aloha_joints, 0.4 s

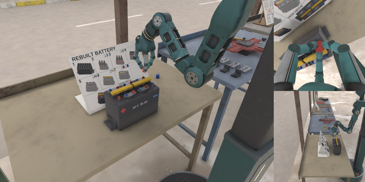R joints -9 7 129 13 -97 165, 420 81 219, 1 -1 -100, -86 -51 0, 15, tips 0 -15 151, 14 8 151, -15 8 151. Torso joints 828. Base. Camera -263 576 664, 68 -45 -57, -55 -84 1
[-0.164, 0.115, 2.254, 0.235, -1.699, 2.873, 0.10, 0.000, -0.015, 0.151, 0.014, 0.008, 0.151, -0.015, 0.008, 0.151, 0.828, 0.000, 0.000, 0.000]

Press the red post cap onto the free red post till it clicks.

[-0.459, 0.138, 2.290, 0.220, -1.759, 2.915, 0.21, 0.000, 0.017, 0.129, -0.024, -0.014, 0.116, 0.023, -0.014, 0.116, 0.828, 0.000, 0.000, 0.000]
